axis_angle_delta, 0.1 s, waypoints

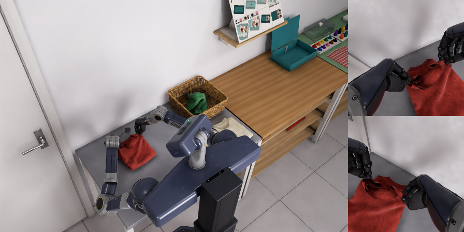R 609 -54 907, -7 30 -95, 99 13 -4, 0, tips 16 44 122, 20 59 126, 3 57 125, -12 52 121, -28 53 109. L 599 87 907, -2 -31 -95, -100 -2 3, 0, tips 15 -46 123, 21 -51 126, 6 -49 125, -13 -47 122, -28 -49 110. Base. Camera -525 524 2389, 55 -41 -73, -60 -80 0

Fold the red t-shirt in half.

right position: 1.7 0.1 -1.5; rotation: -0.52 -0.27 0.81 2.5; thumb: 0.3 2.6 -1.4; index: 0.0 -1.9 -0.9; middle: 0.2 -1.0 -0.5; ring: 0.0 0.1 0.0; little: 0.0 0.0 0.0
left position: 1.6 0.2 -1.5; rotation: 0.43 -0.17 -0.89 2.3; thumb: 0.5 -3.0 -1.7; index: -0.3 2.1 -1.0; middle: -0.1 0.8 -0.4; ring: 0.0 0.0 0.0; little: 0.0 0.0 0.0
base: -0.1 -0.1 0.0
